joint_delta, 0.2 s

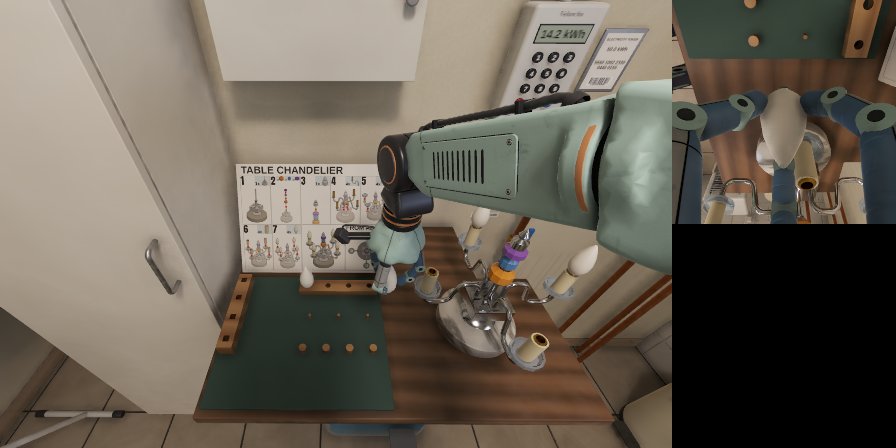R joints -16 3 105 -3 62 47, 396 112 204, 1 1 -100, 87 -50 1, 29, tips 0 -22 146, 19 11 146, -20 11 146. Torso joints 220. Base. Head 0 41. Camera 60 210 636, 75 0 -66, 0 -100 0

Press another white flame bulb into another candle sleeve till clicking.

R550435545508523446486t500517492i479487488m520488489 B500500500
